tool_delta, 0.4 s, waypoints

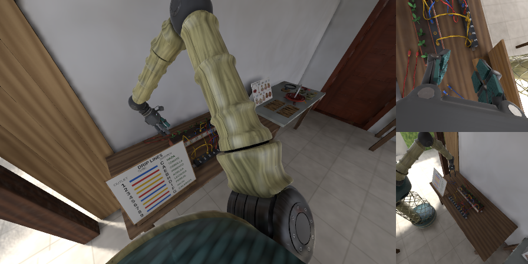R -205 547 639, 50 86 7, 14 0 -99, 60. Base. Head -45 42. Camera 858, 0 67 75, 100 0 0

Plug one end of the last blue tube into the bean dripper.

R398496501521522471500 B500500500 E500500
